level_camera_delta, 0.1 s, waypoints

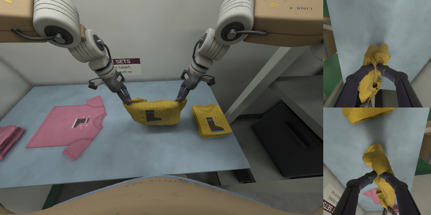R 81 359 337, -27 96 5, -17 1 -99, 0, tips 0 -6 147, 0 10 148. L -145 358 321, 23 97 7, -28 0 96, 0, tips 0 6 147, 0 -11 148. Base. Head 0 52. Camera 619, 0 79 61, 100 0 0

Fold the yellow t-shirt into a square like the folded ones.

R502486497499496497500t500528482i500459472 L496485497500500501501t500474483i500542472 B500500500
